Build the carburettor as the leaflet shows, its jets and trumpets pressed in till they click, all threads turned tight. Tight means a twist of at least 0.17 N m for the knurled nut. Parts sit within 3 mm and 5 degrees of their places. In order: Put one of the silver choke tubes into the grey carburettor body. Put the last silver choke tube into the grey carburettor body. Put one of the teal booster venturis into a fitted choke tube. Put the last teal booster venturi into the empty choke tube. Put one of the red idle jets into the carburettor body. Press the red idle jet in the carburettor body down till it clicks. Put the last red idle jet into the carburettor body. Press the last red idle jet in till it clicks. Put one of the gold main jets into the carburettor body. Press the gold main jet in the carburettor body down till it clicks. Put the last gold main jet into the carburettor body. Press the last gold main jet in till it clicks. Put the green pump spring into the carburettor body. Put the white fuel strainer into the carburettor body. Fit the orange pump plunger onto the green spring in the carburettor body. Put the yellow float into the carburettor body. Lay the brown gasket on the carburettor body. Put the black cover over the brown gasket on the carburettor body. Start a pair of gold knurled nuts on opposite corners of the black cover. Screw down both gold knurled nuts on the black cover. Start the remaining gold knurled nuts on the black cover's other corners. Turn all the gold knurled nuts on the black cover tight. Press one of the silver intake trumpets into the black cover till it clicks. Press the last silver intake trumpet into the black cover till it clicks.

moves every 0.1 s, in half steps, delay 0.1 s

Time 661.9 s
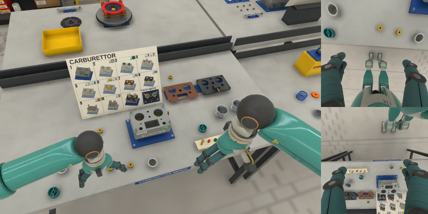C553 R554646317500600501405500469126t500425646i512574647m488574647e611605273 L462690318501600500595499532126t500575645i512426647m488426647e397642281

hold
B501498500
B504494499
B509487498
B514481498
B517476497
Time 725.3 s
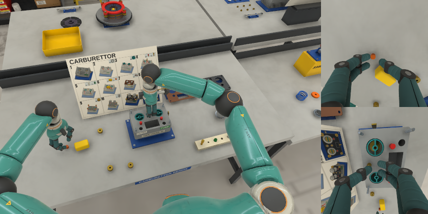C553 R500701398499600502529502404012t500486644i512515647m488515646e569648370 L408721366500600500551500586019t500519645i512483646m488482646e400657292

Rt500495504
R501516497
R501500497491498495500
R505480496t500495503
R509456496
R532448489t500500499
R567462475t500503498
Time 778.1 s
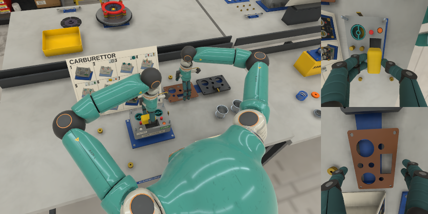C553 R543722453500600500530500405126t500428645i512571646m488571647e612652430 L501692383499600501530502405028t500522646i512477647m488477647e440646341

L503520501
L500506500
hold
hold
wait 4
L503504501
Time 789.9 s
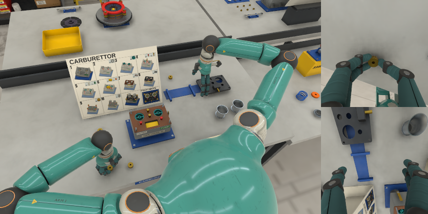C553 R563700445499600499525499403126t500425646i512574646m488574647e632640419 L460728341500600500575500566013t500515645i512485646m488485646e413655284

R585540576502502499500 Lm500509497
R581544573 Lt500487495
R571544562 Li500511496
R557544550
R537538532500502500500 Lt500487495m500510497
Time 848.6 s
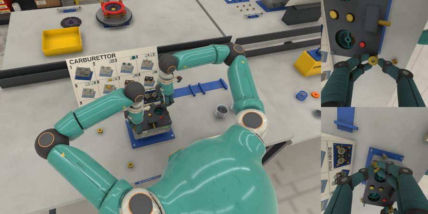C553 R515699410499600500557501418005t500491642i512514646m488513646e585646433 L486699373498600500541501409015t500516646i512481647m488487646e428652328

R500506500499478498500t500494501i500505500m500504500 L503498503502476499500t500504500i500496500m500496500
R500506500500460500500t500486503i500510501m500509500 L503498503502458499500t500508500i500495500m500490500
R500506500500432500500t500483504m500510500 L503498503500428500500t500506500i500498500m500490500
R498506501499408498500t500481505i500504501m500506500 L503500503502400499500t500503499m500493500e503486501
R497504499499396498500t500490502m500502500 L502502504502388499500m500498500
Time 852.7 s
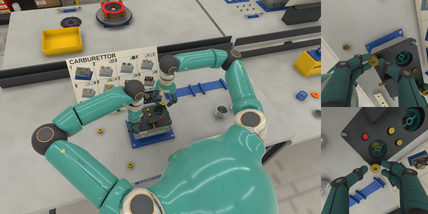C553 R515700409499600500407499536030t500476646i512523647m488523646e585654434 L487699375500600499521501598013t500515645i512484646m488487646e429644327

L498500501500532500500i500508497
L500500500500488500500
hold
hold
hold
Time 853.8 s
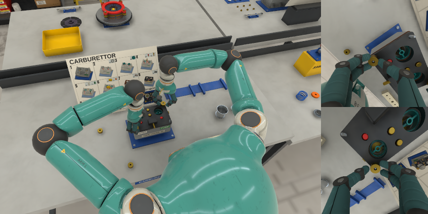C553 R515700409499600500407499536022t500481646i512519647m488520646e585654434 L487699375500600499537501593013t500515645i512484646m488487646e429645327

Rt500506500i500495500m500495500 L500498500500520500500
Rt500501499i500494499m500495500 L498500501500512500500
Rt500504498i500498499m500499499
Rt500508497i500495498m500496498
R500502500t500512495i500493497m500493497
Rt500513495i500491497m500492497
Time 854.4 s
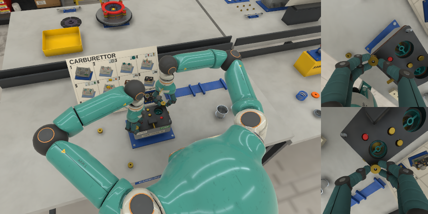C553 R515700409500600500407500536016t500483646i512516647m488517646e584654434 L487699375500600499548501588013t500515645i512483647m488487646e429646328

Li500511496m500503499
Rt500511496
hold
R498500501
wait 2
R497500499500538500500t500513495i500491497m500491497
R497500499500578500500
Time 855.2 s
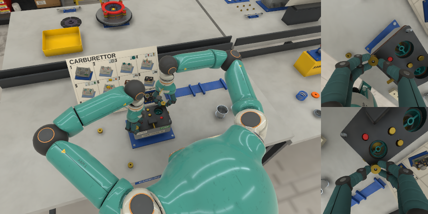C553 R515701409500600500407500536014t500485645i512515646m488516646e584654434 L487699375500600499548501588013t500515645i512484647m488487646e429646328

R497500497500590500500
R497498499500590500500
R497498499500592500500
R496500500500592500500
R496500500500592500500e497490499
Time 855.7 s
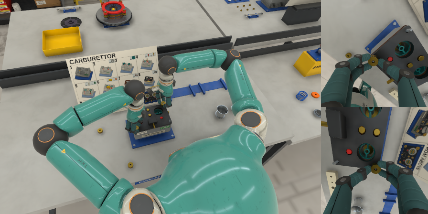C553 R515700409500600500462500592013t500485645i512515646m488516646e584654434 L487699375500600499548501588013t500515645i512484647m488487646e429646328

R497498499500592500500
R498500501500592500500
R496500502500590500500
R498498501500590500500
R498500501500592500500e502488499
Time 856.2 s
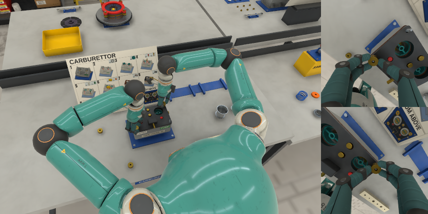C553 R514701409500600499546500589013t500485645i512515647m488516646e583652433 L487699375500600499548501588013t500515645i512484647m488487646e429646328

R498500501500592500500
R498498501500592500500
R498500501500592500500
R498500501500584500500
R500498500500552500500
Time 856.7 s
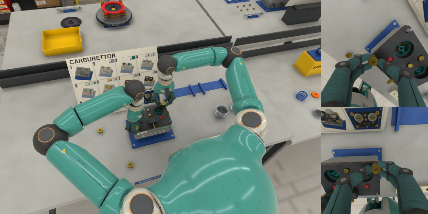C553 R514701409500600500598500522013t500486645i512515647m488516646e584650433 L487699375500600499548501588013t500515645i512484647m488487646e429646328

R499498498500518500500
hold
R499500498500500500500
hold
R499498498500500500500t500515493i500488495m500487495 Lt500488495i500514494m500505498
R499498498500508500500t500525487i500480491m500480491 L500500500502506499500t500478490i500522490m500512495
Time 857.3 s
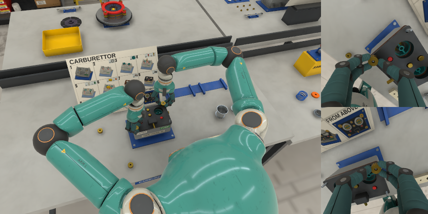C553 R514701410500600500600500498013t500485645i512515647m488516646e584649433 L487699375500600499548501588013t500515645i512484646m488487646e429646328

R498498501500520500500t500530482i500475488m500475488 L500500500502512499500t500471483i500528485m500519491
R500498500500546500500t500530482 L500500500500526500500t500471483
R500498500500570500500i500475488m500475488 L499500498500540500500t500471483
R500498500500582500500e502490499 L497500499502548499500
R502498499500586500500 L497498499502550499500
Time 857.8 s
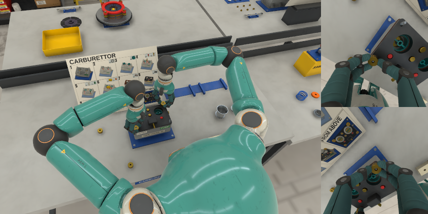C553 R514701410500600500591500458011t500487645i512514646m488516646e584649433 L487700375500600500567500575011t500514644i512484646m488488645e429647328

R501498497500578500500 L496498502500544500500
R501498497500566500500 L494498502500538500500
R501500497500538500500 L493498505503522501500i500530485m500513494
R498500496500514500500
L494498507
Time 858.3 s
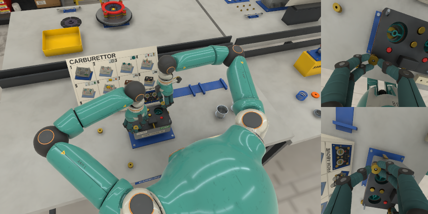C553 R515701410500600500555500417011t500486645i512514646m488515646e585647433 L487700374500600500587500550009t500514644i512483646m488492644e428648327

hold
Lt500478489i500524490m500508497
L497498503t500492497i500509497m500503499
L498500501t500501500i500499500m500499500
L499500503502498499500t500502500i500498500m500498500
L497498503500496500500t500503500i500498500m500497500
L495498504500490500500t500504500i500497500m500496500
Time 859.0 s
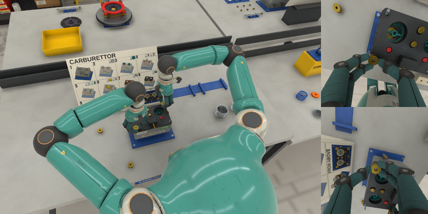C553 R515701410500600500554500416011t500486645i512514646m488515646e584647433 L487700374500600500586500550013t500516644i512480647m488491645e428648327

L496498506502484499500t500502501i500500499m500500502
L493498505502472499500t500502501i500501500e498490494
L493500505500464500500t500502501i500499500m500502501e501488497
L496500506500474500500m500504500
L496502506t500501500i500499500m500505500
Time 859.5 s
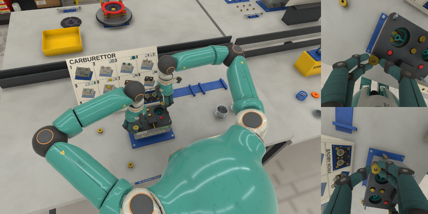C553 R515701410500600500554500416011t500486645i512514646m488515646e585647433 L487699374500600500574500567019t500520645i512479646m488489647e428646327

L495502504
Lm500507499
Lt500495499i500503500m500505498
Lt500490497i500507498m500509496
Lt500486495i500510497m500512494
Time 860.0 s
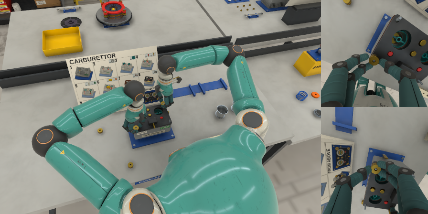C553 R515701410500600500554500416011t500486645i512514646m488515646e585647433 L487699374500600500573500568017t500518645i512480646m488490648e428647327

Lt500489496m500511495
L498500505501498502500t500496498i500502499m500503497
Lt500504500i500496501m500492499
Lt500507501i500494501m500488500
Lt500508501i500495501m500488500
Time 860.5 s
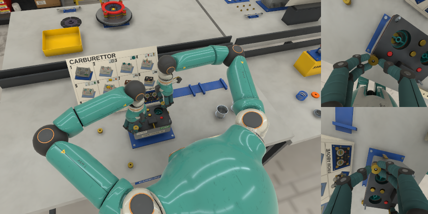C553 R515701410500600500554500416011t500486645i512514646m488515646e585647433 L487699375500600500573500569018t500518645i512481646m488486646e429646327

Lt500505501m500490500
Lm500495500
Lm500499500
Lm500501500
Lm500502500
hold
Lt500495500i500505500m500504500
L497502499m500504500
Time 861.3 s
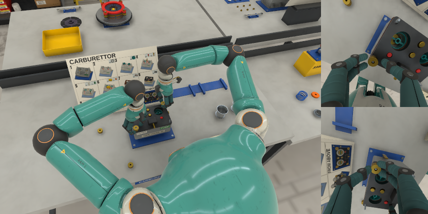C553 R515701410500600500554500416011t500486645i512514646m488515646e585647433 L487699375500600500572500569030t500524646i512477646m488477646e429646327

R498498496 L495502498t500494500m500504500
Lt500494500i500505500m500504500
Lt500495500i500505500m500504500
Lt500500499i500505500m500504500
Li500505500m500500501
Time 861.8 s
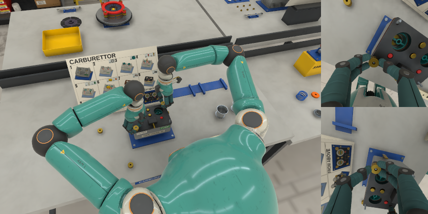C553 R515701410500600500554500416011t500486645i512514646m488515646e585647433 L486699375500600500572500569017t500517646i512485647m488482647e428647327

Lt500497499i500501500m500501500
Lt500490497i500504498m500505498
Lt500485495i500507496m500509496
Lt500489496i500506497m500507497
L499500498500502500500t500485494i500510496m500511496
R499498498500506500500 L499500498500508500500t500477489i500516493m500517493
R499498498500520500500 L499498498500524500500t500474487i500519492m500520492
R499498498501542502500 L501498497499552498500t500472484i500520490m500522490
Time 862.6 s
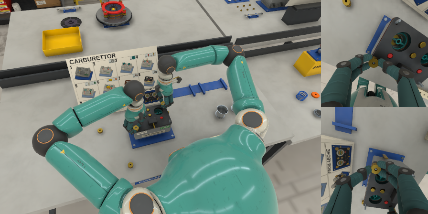C553 R515701410500600500553500415011t500486645i512514646m488515646e585647433 L486700375500600500574500567013t500515645i512487646m488484646e428647327

R499498498501556502500 L502498495499570498500t500469482i500519491m500525489
R499498498501558502500 L501498493500572500500m500525488
R498498496500546500500 L501498493500560500500i500517492
R497498497500524500500t500530483m500474487 L500498494498532501500
hold
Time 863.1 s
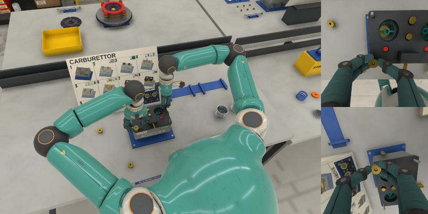C553 R515701410500600500512500401011t500486645i512513646m488517646e585647433 L487700375500600500598500520011t500514645i512490645m488484646e428649327

R494498496501502502500i500479489m500472487 L498498496500504500500i500520490
hold
hold
R497498497501514502500t500531482i500479489m500471486e502492499 L498500496500512500500t500468481i500522489m500525488
R499498498501526502500t500533480i500478488m500470485 L499500498500524500500t500467479i500523488m500527487
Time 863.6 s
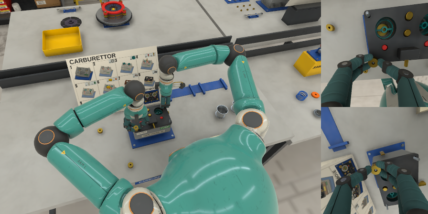C553 R515701410500600500509500400011t500486645i512511645m488517646e585646433 L487699375500600500599500515011t500514645i512489645m488485646e428649327

R497498499500528500500 L499500498500526500500i500524488
R497498499500526500500i500481490m500469484 L499500498500524500500m500526487
R496498500501516502500 L499498498500516500500i500525487
Ri500485492
R496498500500502500500
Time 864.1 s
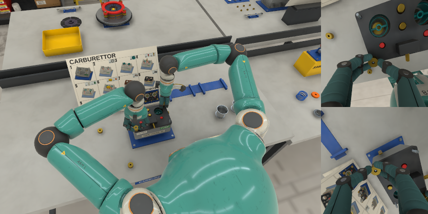C553 R516701410500600500487500401008t500486645i512506644m488517646e586645433 L487700375500600500600500497010t500514645i512487646m488486646e428650328

Rm500467483
hold
hold
L498498501
Ri500487493
hold
hold
R500500500500500500500
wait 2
R497500499t500533479i500495498m500465481
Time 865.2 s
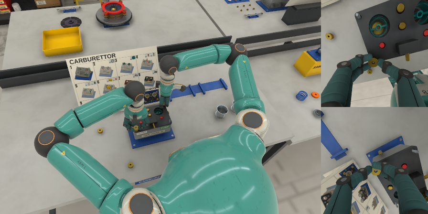C553 R516701410500600500487500401006t500487645i512502641m488518646e587645433 L487700375500600500600500497010t500514645i512487646m488486646e428650328

R500500500500500500500
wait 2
Ri500496498
Rt500524487i500497499m500474488
Rt500507497i500499500m500492498
Rt500499500i500501500m500501500
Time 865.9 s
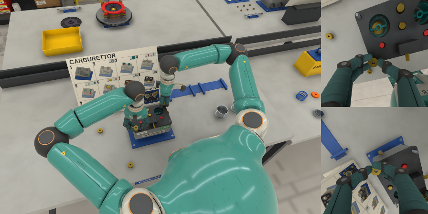C553 R516701410500600500487500401006t500487645i512502642m488518646e587645433 L487700375500600500600500497010t500514645i512487646m488486646e428650328

Rt500498500i500502500m500502500
Rt500497500i500504500m500503500
Rt500496500i500507501m500504500
Rt500492500i500517504m500506500
Ri500522505m500503500
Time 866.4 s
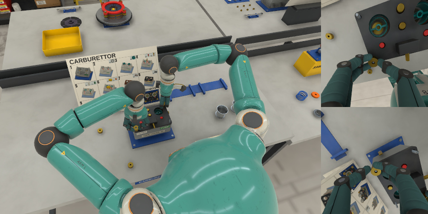C553 R516701410500600500487500401015t500482645i512506642m488523647e587645433 L487700375500600500600500497010t500514645i512487646m488486646e428650328

Ri500522504m500499500
Ri500509502
R498500501i500500501
R494500500i500496500
R491498499500502500500 Li500527486m500525487
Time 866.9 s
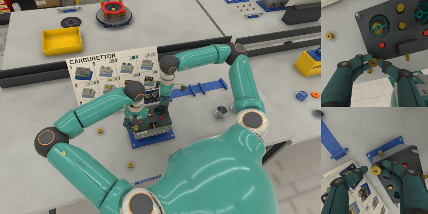C553 R516701410500600500487500401031t500476645i512525647m488523647e587645433 L487700375500600500600500497010t500514645i512487646m488486646e428650328

hold
R499500498
Ri500499500m500499500
Rt500504500i500495500m500495500
hold
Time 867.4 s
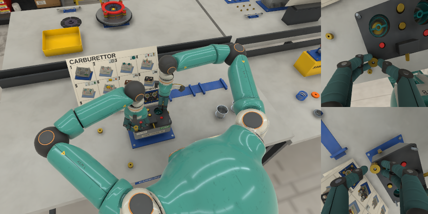C553 R515700410500600500486500401028t500477645i512522647m488522647e586645433 L487700375500600500600500497010t500514645i512487646m488486646e428650328

Rt500504500i500495500m500495500
Rt500504500i500495500m500495500
Rt500504500i500495500m500495500
Rt500504500i500495500m500495500
Rt500499500i500495500m500500499
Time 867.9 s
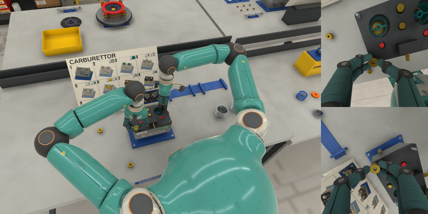C553 R515700410500600500486500401016t500482645i512515647m488516647e586645433 L487700375500600500600500497010t500514645i512487646m488486646e428650328

Rt500501499i500499499m500498499
Rt500514494i500490495m500488495
Rt500525488i500482492m500479492
Rt500523489m500481492
hold
Rt500524487i500481491m500480491
Rt500527485i500479490m500478490
Rt500530483i500477488m500476488
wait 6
R499498498500516500500t500531482i500475487m500474487
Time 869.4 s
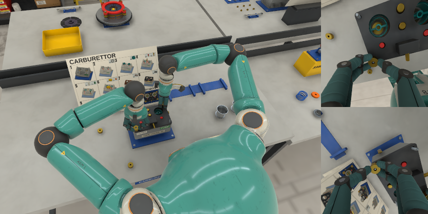C553 R515701410500600500486500401011t500485644i512513646m488514646e586645433 L487700375500600500600500497010t500514645i512487646m488486646e428650328

R499498498500532500500t500532481i500474487
R499498498500538500500t500530482i500476488m500475487
R499498498500538500500t500531482
R499496498500532500500t500532480i500476487m500473486
R499496498501524502500
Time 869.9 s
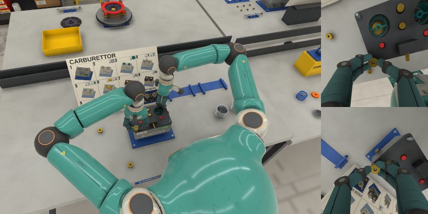C553 R515701410500600500458500409010t500485644i512511645m488514646e586645433 L487700375500600500600500497010t500514645i512487646m488486646e428650328

R497498499501514502500
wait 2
R499496498t500518492i500488495m500486494 Lt500482492i500515494m500513495
Rt500499500i500499500m500499500 L499498498t500499500i500501500m500501500
Rt500498500i500501500m500501500 Lt500501500i500499500m500499500
Rt500498500i500503500m500502500 Lt500502500i500498500m500497500
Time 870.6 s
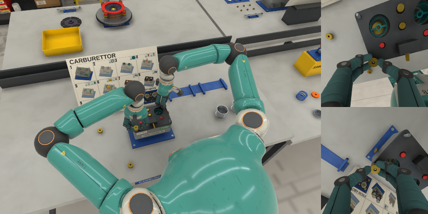C553 R515701410499600500451500413012t500484645i512511646m488515646e586645433 L487699375500600500600500497012t500515645i512487646m488485646e428650328

Rt500498500i500504500m500503500 Lt500503499i500497499m500496499
Rt500496500i500508500m500506500 L498496501497500499500t500505500i500494500m500494500
Rt500495500i500509500 L488474503499492498500t500505500i500493500m500494500
R499494498t500497500i500506500 L473454507500478500500i500495501m500497501
R498468494500498500500i500503501 L451464511501450502500
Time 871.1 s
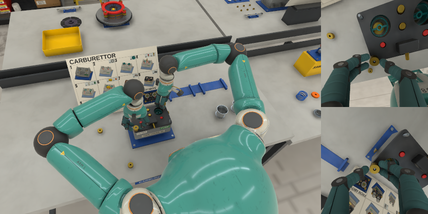C553 R515700409499600500451500413026t500477645i512520646m488521647e586644433 L485695375501600500600499501026t500522645i512479646m488478646e427647326

R494444485500492500500 L433484516500424500500
R477442455501466497500 L430500518500412500500
R461452425501440497500 L435508516500410500500
R455470417500422500500 L440512516500410500500
R459486422500414500500e423492482 L441516515501410502500e489498479
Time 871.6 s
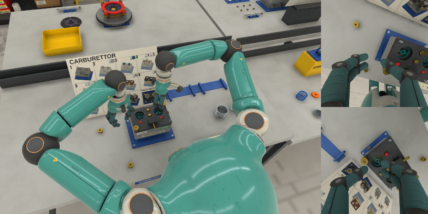C553 R509687397500600500481500402028t500476645i512522647m488522647e572639430 L468693380501600500573499569028t500523645i512478647m488478647e423646319

R463498426500412500500 L440524516501412502500e490502480
R465502430500410500500 L436532518501412502500e491508484
R463508431500410500500 L428554519500420500500
R463514431500412500500t500500501 L424572520500432500500
R462520429499412498500 L439582514501454502500
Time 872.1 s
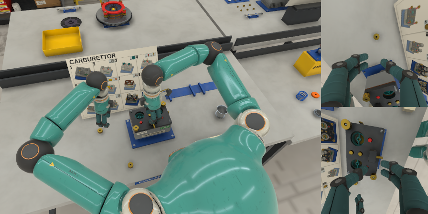C553 R499687379500600500555501417028t500476645i512522647m488522647e556640425 L451701384501600500507500600028t500523645i512478647m488478647e421648315

R461526425499412498500 L463578509501474502500
R458540418500414500500 L483560505501488502500
R456554412498422501500 L494538502
R458572418498440501500 L498520501500500500500
R462586429500458500500 L500508500
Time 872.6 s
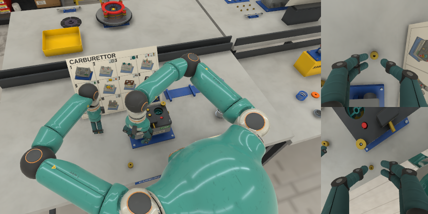C553 R486699355501600500599500489028t500476646i512522647m488522647e531650410 L442720387500600500482500598028t500523645i512478647m488478647e420657315

R473588449499474503500 L500504500
R483580468499484503500
R492560486
R498540496
R500520500
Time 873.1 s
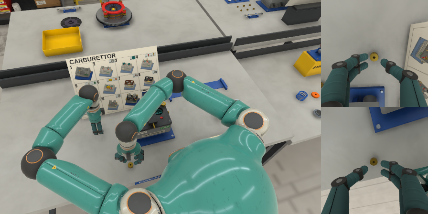C553 R481718345500600500600500508028t500476646i512522647m488522647e525660404 L441721387500600500482500598028t500523645i512478647m488478647e420658315

R500510500
hold
R500500500
hold
hold
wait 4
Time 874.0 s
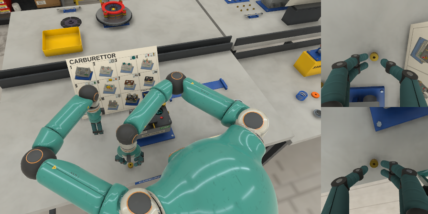C553 R481721345500600500600500507028t500476646i512522647m488522647e525661404 L441721387500600500482500598028t500523645i512478647m488478647e420658315

hold
R496510502 L501518502
R494522502 L501534502t500496500i500504500m500505500
R496528500499498498500 L500534500i500505500m500506500
R497526499t500505500i500495500m500496500 L500524500t500495500i500505500m500506500
R499520498500500500500t500506500m500495500 L500514500t500496500i500505500m500506500
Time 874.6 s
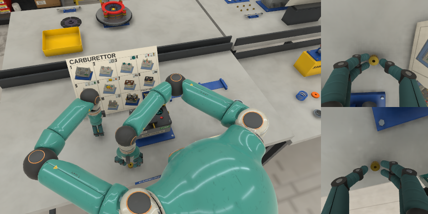C553 R480727345501600500600499508027t500477646i512521647m488521647e525664403 L441727387500600500482500598019t500519645i512482647m488483647e421661315

R500514500t500506500i500494500m500495500 Lt500496500i500505500m500506500
R500508500t500506500i500494500m500495500 Lt500501500i500505500m500501499
Rt500506500i500494500m500495500 Lt500497499i500502499m500503499
Rt500501500i500497500m500500499 Lt500490496i500506497m500507497
Rt500506497i500495498m500496498 Lt500484494i500509496m500511496
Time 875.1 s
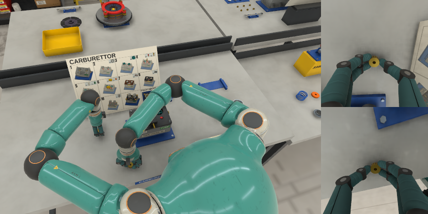C553 R480729345500600500600500508015t500484647i512515647m488516647e525666403 L441728387500600500482500598016t500518646i512485647m488485647e421661315

Rt500512494i500491496m500491496 Lt500487495i500508497m500510497
Rt500516493i500488495m500488496 Li500509496m500510496
Rt500510496i500492497m500492498
Lt500488495i500510496
R501484502500498500500t500510496 Lt500487495m500510496
